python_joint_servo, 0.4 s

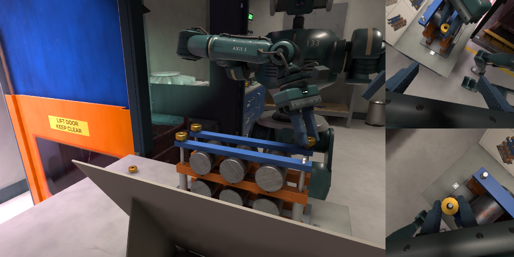R joints 100 12 -98 95 89 -60 24, 460 94 214, 20 37 -91, 87 -49 -1, 30. L joints 59 72 -35 122 109 -86 -22, 384 227 304, 17 -53 -83, -95 -31 0, 110. Torso joints 328. Base. Camera 1044 106 417, -83 -46 -31, -48 88 -2
right.servo_j([1.741, 0.211, -1.707, 1.651, 1.562, -1.053, 0.419])
right.gripper.move(0.030)
left.servo_j([1.035, 1.250, -0.613, 2.130, 1.904, -1.492, -0.384])
left.gripper.move(0.110)
torso.move(0.328)
base.move(0.000, 0.000, 0.000)

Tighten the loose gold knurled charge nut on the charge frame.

right.servo_j([1.739, 0.207, -1.704, 1.641, 1.574, -1.062, 0.385])
right.gripper.move(0.040)
